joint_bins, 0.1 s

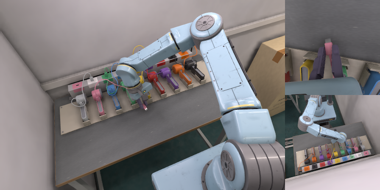R joints 22 69 65 104 -83 91 19, 483 132 46, -35 -13 -93, -36 93 0, 15. Torso joints 527. Base. Camera 18 260 640, 65 -19 -73, -36 -93 -8

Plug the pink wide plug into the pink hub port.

124 125 134 128 127 126 137 0 130 128 128 128
